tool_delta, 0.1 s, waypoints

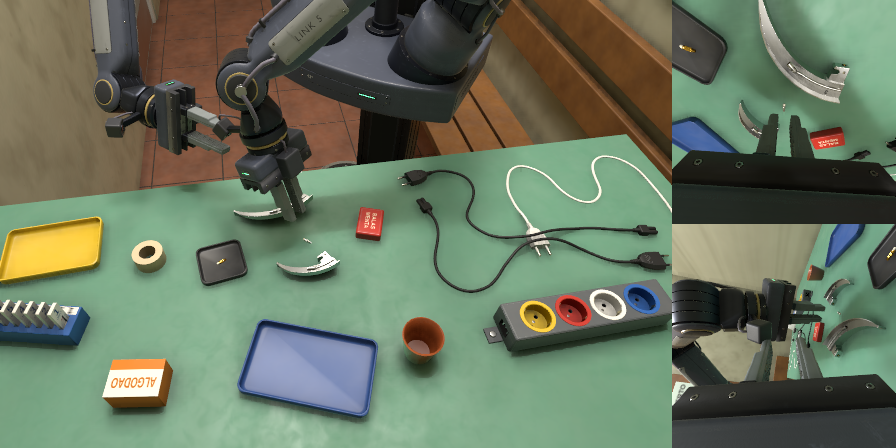R -177 500 590, 87 1 -50, -14 96 -23, 29. L -57 571 498, 27 94 -22, 60 2 80, 14. Camera 1436, 2 77 63, 100 -2 0

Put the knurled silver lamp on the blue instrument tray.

R497489503504499500504 L493498516495491496500
